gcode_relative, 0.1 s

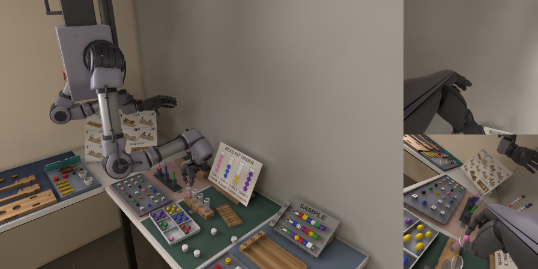R 303 -243 862, 0 0 -100, -11 99 0, 3, tips 15 34 124, 22 60 125, 5 44 63, -12 42 56, -28 40 51. L 344 107 1104, 40 -89 -22, -88 -30 -37, 96, tips 15 12 123, 26 -105 124, 5 -106 125, -16 -106 121, -40 -102 103. Base. Camera -98 -1221 1560, 39 82 -41, 90 -44 -3

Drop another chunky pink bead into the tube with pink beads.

T1 G91 G1 X0.0 Y0.0 Z0.0 A0.0 B0.0 C0.0 S4.1
